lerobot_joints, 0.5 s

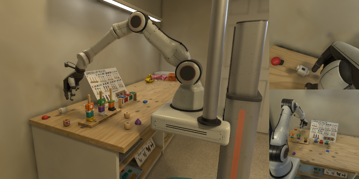R joints -5 41 81 -11 28 17, 815 89 114, -4 19 -98, 97 -23 -8, 21, tips 21 37 177, 21 96 178, 9 62 105, -14 57 94, -31 55 85. Torso joints 491. Base. Camera -112 870 415, 47 -86 -21, -88 -48 0
{"j1.pos": -4.5, "j2.pos": 40.9, "j3.pos": 81.0, "j4.pos": -11.2, "j5.pos": 28.3, "j6.pos": 17.4, "grip.pos": 15, "thumb_x.pos": 21.3, "thumb_y.pos": 36.9, "thumb_z.pos": 176.8, "index_x.pos": 21.4, "index_y.pos": 95.9, "index_z.pos": 178.2, "middle_x.pos": 9.3, "middle_y.pos": 61.8, "middle_z.pos": 104.7, "ring_x.pos": -14.3, "ring_y.pos": 56.9, "ring_z.pos": 93.6, "little_x.pos": -30.6, "little_y.pos": 55.4, "little_z.pos": 84.5, "t1.pos": 490.8, "forward.pos": 0.0, "left.pos": 0.0, "turn_left.pos": 0.0}

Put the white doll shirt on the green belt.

{"j1.pos": -1.2, "j2.pos": 47.0, "j3.pos": 79.5, "j4.pos": 19.2, "j5.pos": 16.8, "j6.pos": -5.8, "grip.pos": 15, "thumb_x.pos": 21.2, "thumb_y.pos": 36.8, "thumb_z.pos": 176.8, "index_x.pos": 20.9, "index_y.pos": 95.6, "index_z.pos": 178.1, "middle_x.pos": 9.2, "middle_y.pos": 62.0, "middle_z.pos": 104.5, "ring_x.pos": -14.3, "ring_y.pos": 56.9, "ring_z.pos": 93.6, "little_x.pos": -30.2, "little_y.pos": 55.1, "little_z.pos": 84.1, "t1.pos": 490.9, "forward.pos": 0.0, "left.pos": 0.0, "turn_left.pos": 0.0}
